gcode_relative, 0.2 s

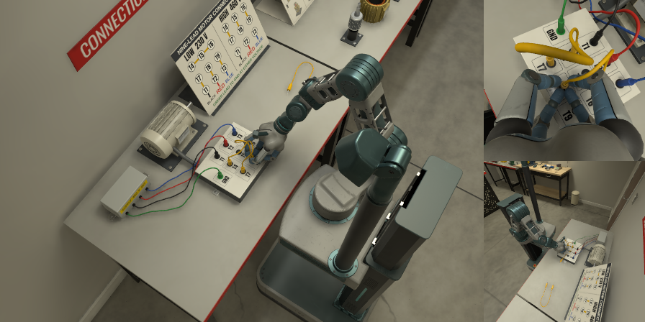R 375 -18 63, 35 49 -80, 36 -85 -37, 14, tips 0 -21 156, 21 0 157, 0 12 153, -12 0 152. Base. Camera -76 613 1539, 29 -36 -89, -83 -55 -5

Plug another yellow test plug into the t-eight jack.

G91 G1 X-1.6 Y-2.9 Z7.4 A0.0 B0.0 C0.0 S30.7
M100 (thumb) 0.0 -5.1 1.0
M100 (index) 2.5 0.0 0.1
M100 (middle) 0.0 8.6 2.6
M100 (ring) -9.8 0.0 2.9
